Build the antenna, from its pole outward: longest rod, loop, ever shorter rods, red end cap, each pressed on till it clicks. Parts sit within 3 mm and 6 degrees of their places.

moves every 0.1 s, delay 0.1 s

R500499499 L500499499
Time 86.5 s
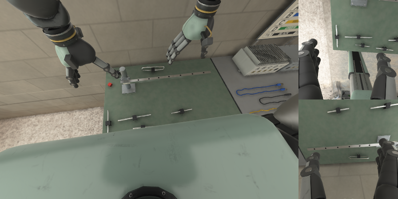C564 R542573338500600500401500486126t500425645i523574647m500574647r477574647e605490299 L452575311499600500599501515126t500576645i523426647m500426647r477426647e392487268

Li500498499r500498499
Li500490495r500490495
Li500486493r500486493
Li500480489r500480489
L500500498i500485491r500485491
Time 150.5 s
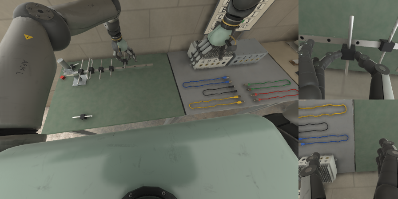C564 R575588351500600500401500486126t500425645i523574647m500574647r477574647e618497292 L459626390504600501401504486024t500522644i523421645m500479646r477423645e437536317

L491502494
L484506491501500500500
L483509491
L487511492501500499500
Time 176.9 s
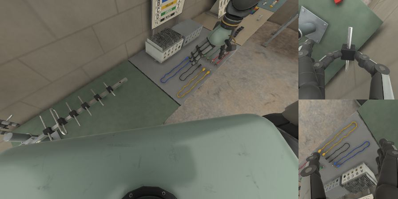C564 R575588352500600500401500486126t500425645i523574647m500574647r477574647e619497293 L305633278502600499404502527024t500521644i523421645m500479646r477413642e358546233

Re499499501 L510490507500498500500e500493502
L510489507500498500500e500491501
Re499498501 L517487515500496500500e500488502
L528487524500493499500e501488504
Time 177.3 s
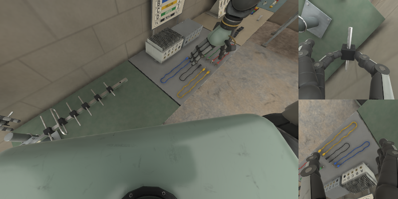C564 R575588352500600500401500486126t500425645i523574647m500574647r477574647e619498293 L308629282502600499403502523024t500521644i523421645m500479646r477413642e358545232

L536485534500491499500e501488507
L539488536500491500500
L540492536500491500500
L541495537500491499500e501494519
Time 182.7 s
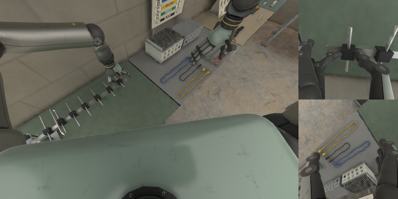C564 R575588352500600500401500486126t500425645i523574647m500574647r477574647e618497292 L451636353502600504427504432024t500521644i523421645m500479646r477413642e398535305

L499508499
L499510499
L499513499i500501500m500552463
L499514499t500465481
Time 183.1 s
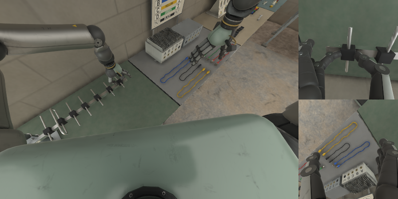C564 R575588352500600500401500486126t500425645i523574647m500574647r477574647e618497293 L451638354502600505427505432024t500521643i523421645m500479646r477413642e398536306

L499515499t500465480m500553462
Lt500464479m500554460
L499514499
L499509499
L499504499
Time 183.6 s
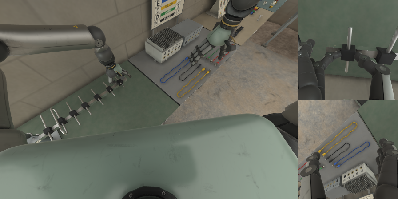C564 R575588352500600500401500486126t500425645i523574647m500574647r477574647e617497294 L451638354502600505427505432024t500521643i523422645m500479645r477413642e398537307

L499500499
L499496498
L499495498
hold
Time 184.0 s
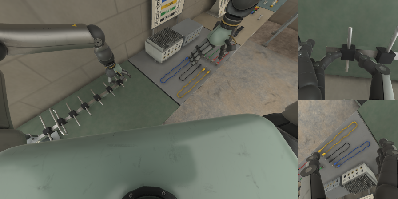C564 R575588352500600500401500486126t500425645i523574647m500574647r477574647e618497293 L451637353502600504427504432024t500521643i523422645m500479646r477413642e398536305

hold
Ri500502499r500502499
Ri500510496r500510496
Ri500517491r500517491
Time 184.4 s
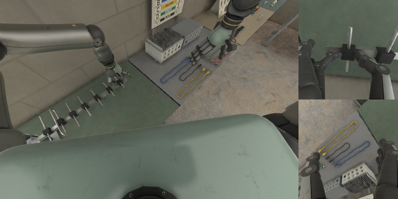C564 R575588351500600500401500486126t500425645i523574647m500574647r477574647e618497292 L451637353502600504427505432024t500522643i523422645m500479646r477413642e398536304

Ri500515492r500515492
Ri500516490r500516490
Ri500515489r500515489
hold
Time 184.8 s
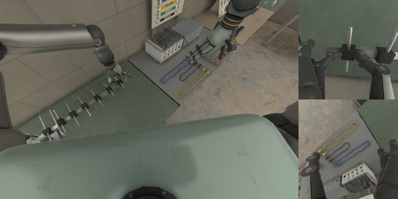C564 R575588351500600500401500486126t500424645i523592637m500574647r477592637e618497292 L451637353502600504427505432024t500522643i523422645m500479646r477413642e398536304

hold
Ri500503497r500503497
R499501498t500504500m500497500 L499497498t500479492m500532485
R499505498t500507500m500493500 L499499499t500501500m500501500r500499500
R499508498t500510500m500491500 Lm500500501
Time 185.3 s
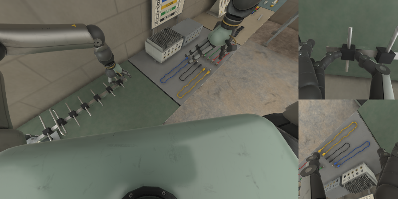C564 R575588351500600500401500486126t500425645i523600632m500573647r477600632e618497292 L451637353502600504427505432025t500522643i523422645m500479646r477413642e398536304

R500509499t500510500m500490500 L499500498m500500499
R500509499t500509500m500490500 Lt500500499m500501499e504498502
R499508499t500508500m500489500 Lt500501500i500498499m500500499
R499508499t500506499m500489499 L499493499t500505500i500497499m500496500
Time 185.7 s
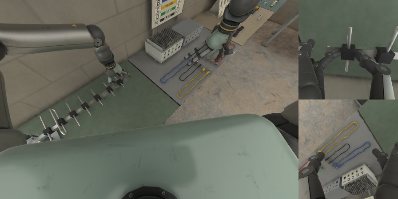C564 R575592352500600500401500486106t500437646i523600632m500561647r477600632e618499294 L451637353502600504427504432029t500524643i523422645m500477647r477413641e398535305

R499509499t500506499m500489499 L499481499t500511501i500487493m500490500r500492494
R500508498t500506500m500489500 L494471495t500514501i500483490m500487500r500489492
R500508498t500507500m500495500 L486468488t500515501i500484490m500488500r500489492
R499508498t500508500m500494500 L477467481499500501500t500512501i500487491m500491500r500491493e483475482
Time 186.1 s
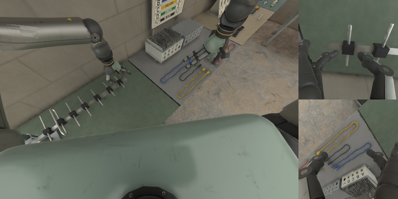C564 R575596352500600500401500486086t500444645i523600632m500547646r477600632e618500295 L450630352502600504427504432046t500532644i523412639m500468647r477407637e397531303

R498508498t500509500m500496500 L470469476t500507501i500492494e480471476
R499508498t500509499 L466471474t500503500m500497500r500497497e475478471
R500508499t500503500i500502498m500491500r500502498 L464474473499500500500t500501500i500498498e474485469
R499508499t500516499i500500499m500470494r500500499 L462478472498500500500e477482467
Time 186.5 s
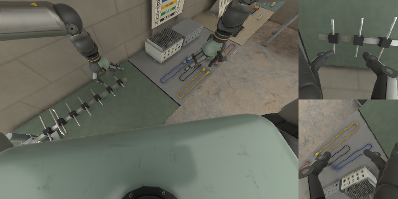C564 R575601351500600500401500486072t500453645i523600632m500542646r477600632e619502296 L439617344501600504427503432065t500542645i523398630m500460647r477399630e387521292

R499509499t500499500i500503497m500501500r500503497 L462482471r500497497e477486465
R500509499t500501500 L461486471499500501500i500497498e476497465
R500508499t500503500m500510502 L460491470e476504464
R500508499t500502500i500502498m500505501r500502498 L461495471499500501500i500498498e478507465
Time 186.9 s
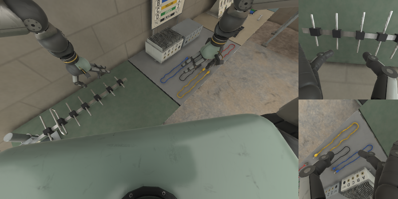C564 R575605352500600500401500486059t500457645i523598633m500534646r477598633e619504298 L422609332501600502427502432065t500542645i523399631m500459647r477401632e375517276

R500508499t500499500i500502498m500504500r500502498 L464498473e480510467
R500509499t500498500m500504500 L471500477e486510474
R500509499i500505495r500505495 L478500483
R501507499 L487499490499500500500
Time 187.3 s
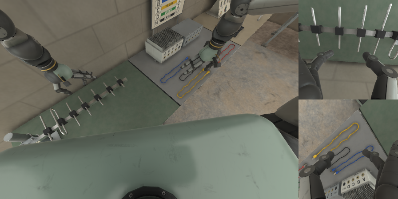C564 R575609352500600500401500486064t500458645i523597634m500540647r477597634e619505299 L407608321500600501427501432065t500542645i523397629m500459647r477400632e366521260

L495499495
hold
hold
hold
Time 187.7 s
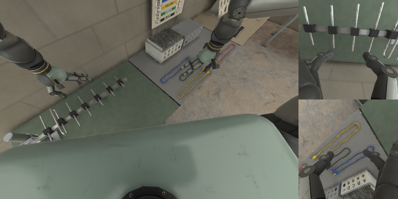C564 R575611352500600500401500486065t500458645i523598634m500541647r477598634e619506300 L403608318500600500427501432065t500542645i523397629m500459647r477400632e364522257

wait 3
R501500499
L501499499
hold
hold
B500500501
B497502507
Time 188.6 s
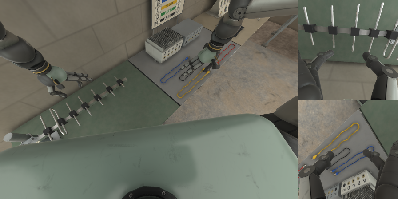C564 R575611352500600500401500486065t500458645i523598634m500541647r477598634e619506300 L404608318500600500427500432065t500542645i523397629m500459647r477400632e364522257

B493507518
R499498497 B488512530
B483517542
B478521553
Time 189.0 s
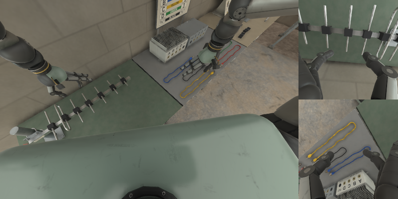C564 R575611351499600500401499486065t500458645i523598634m500541647r477598634e618506298 L403608317500600500427500432065t500542645i523397629m500459647r477400632e363522255

B475524562
B472525569
B470526573
B469527575
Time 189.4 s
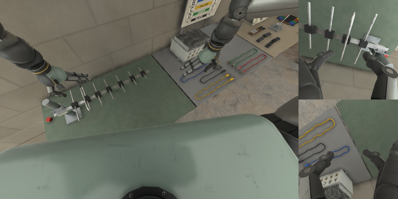C564 R575611351500600500401500486065t500458645i523598634m500541647r477598634e620506299 L404608317500600500427501432065t500542645i523397629m500459647r477400632e365522256

B469528576
B470527573
B472526570
B475523563
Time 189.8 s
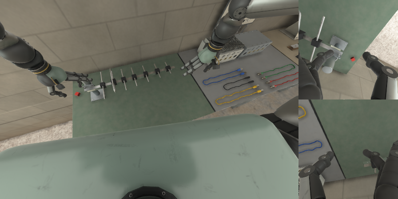C564 R575611352500600500401500486065t500458645i523598634m500541647r477598634e619506300 L404608318500600500427501432065t500542645i523397629m500459647r477400632e365522256

B478520554
B482516544
B487512533
B493507519
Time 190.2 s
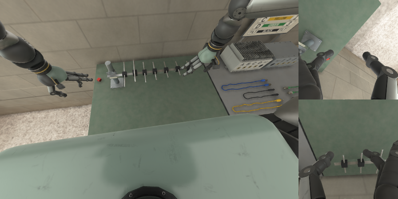C564 R576610352500600500401500486065t500458645i523598634m500541647r477598634e620506300 L404608318501600501427501432065t500542645i523397629m500459647r477400632e366522257

B497504509
B500504508
B501510518
B501517532
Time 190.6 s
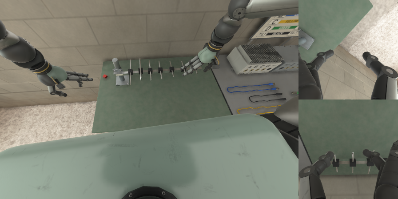C564 R575611352500600500401500486065t500458645i523598634m500541647r477598634e619506300 L404608318500600500427500432065t500542645i523397629m500459647r477400632e364522257

B500524544
B500530554
B500535563
L499500498500500500500 B500537569
